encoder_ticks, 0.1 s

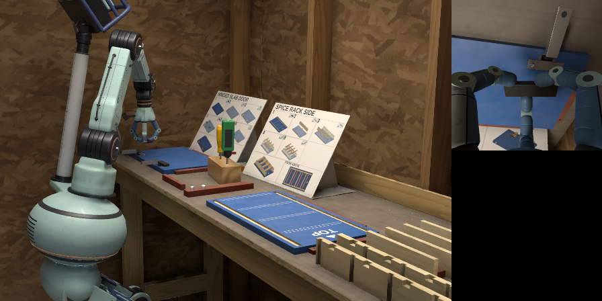R joints -54 12 105 -11 57 -8, 263 356 76, 1 -1 -100, 38 92 0, 29, tips 0 -23 132, 19 9 131, -20 11 132. Torso joints 162. Base. Camera -642 -2076 548, 46 87 -19, 88 -47 0
1433,2186,3242,1919,2695,1962,29,0,-23,132,19,9,131,-20,11,132,162,0,0,2048

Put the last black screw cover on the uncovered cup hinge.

1404,2230,3239,1914,2656,2071,14,0,-22,130,15,9,130,-15,8,130,162,0,0,2048
